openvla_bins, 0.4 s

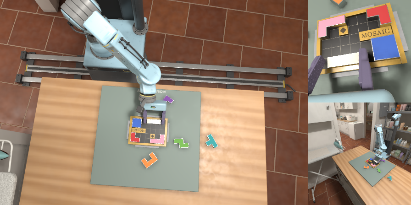R -32 73 996, -5 93 37, -100 -6 2, 63. Base. Camera 1028, -1 -22 -98

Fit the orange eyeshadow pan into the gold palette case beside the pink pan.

130 145 100 129 135 159 223 128 128 128
